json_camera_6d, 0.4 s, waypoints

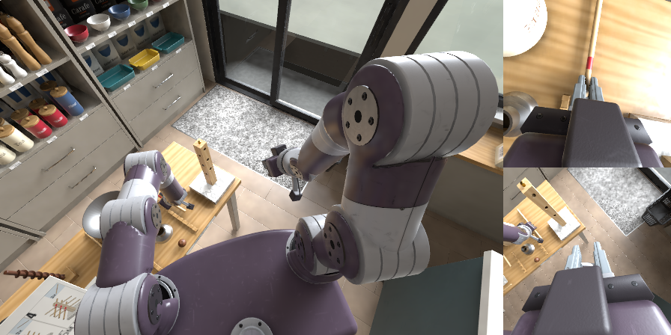R 59 -18 680, -28 -3 96, 89 -39 24, 26. L -394 148 1015, -50 19 85, 50 -74 46, 11. Base. Camera 971, 0 -53 -85
{"right": {"position": [0.059, -0.018, 0.680], "rotation": [-0.369, -0.919, -0.140, 0.886, -0.393, 0.244], "gripper": 0.026}, "left": {"position": [-0.394, 0.148, 1.015], "rotation": [-0.712, -0.648, -0.270, 0.497, -0.737, 0.458], "gripper": 0.011}, "base": [0.000, 0.000, 0.000]}

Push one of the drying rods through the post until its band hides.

{"right": {"position": [0.060, -0.018, 0.680], "rotation": [-0.369, -0.919, -0.140, 0.886, -0.394, 0.244], "gripper": 0.026}, "left": {"position": [-0.387, 0.109, 0.925], "rotation": [-0.607, -0.768, -0.203, 0.668, -0.632, 0.393], "gripper": 0.000}, "base": [0.000, 0.000, 0.000]}
